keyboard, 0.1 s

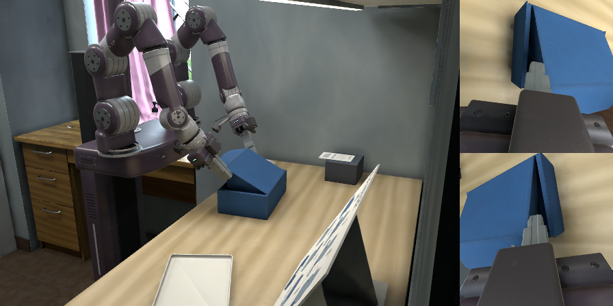R -18 414 1122, 61 78 12, -34 40 -85, 0. L 69 413 1331, 32 78 -53, -40 -40 -83, 0. Base. Camera 535, 0 30 96, 100 2 0

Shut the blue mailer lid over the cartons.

R> d2 r5 s2 i1 j2 L> d3 r4 s1 i1 j2
